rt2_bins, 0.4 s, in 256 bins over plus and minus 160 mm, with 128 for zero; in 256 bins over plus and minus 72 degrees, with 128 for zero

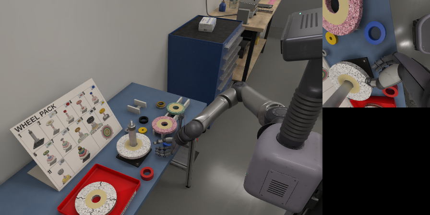R 504 -78 62, 91 36 -21, -17 -16 -97, 27, tips 13 19 105, 18 59 106, 4 59 106, -11 59 102. Base. Camera 141 559 806, 38 -71 -59, -88 -47 0

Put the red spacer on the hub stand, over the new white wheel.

0 122 150 127 93 135 150 168 128 128 128 128 128 128 128 128 128 128 128 128 128 128 128
